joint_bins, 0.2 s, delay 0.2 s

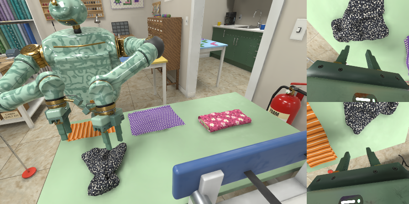R joints 74 24 -68 110 107 -132 33, 481 -79 927, 22 -1 -98, 98 1 22, 50. L joints 109 22 -113 88 107 -79 -42, 586 111 922, 27 3 -96, -72 68 -18, 50. Torso joints 289. Base. Camera 1028 171 1338, -84 19 -51, 25 97 -5

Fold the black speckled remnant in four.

129 123 130 117 129 129 122 116 133 133 124 137 134 128 158 115 128 128 128 128
